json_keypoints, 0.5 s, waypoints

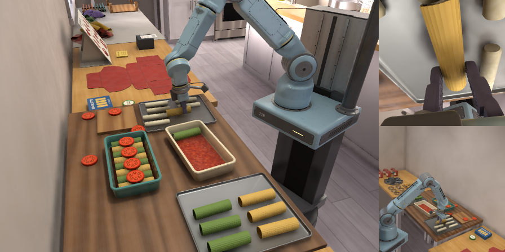R 484 -200 33, -12 5 -99, -40 -92 0, 28. Camera 1093 632 616, -51 -67 -54, -79 61 0
{"arm": {"points": [498.8, -206.1, 151.9, 493.8, -177.9, 32.8, 474.6, -222.4, 33.0]}}

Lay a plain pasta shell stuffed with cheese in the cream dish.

{"arm": {"points": [498.6, -190.6, 198.5, 493.5, -163.1, 79.4, 474.6, -206.6, 79.6]}}
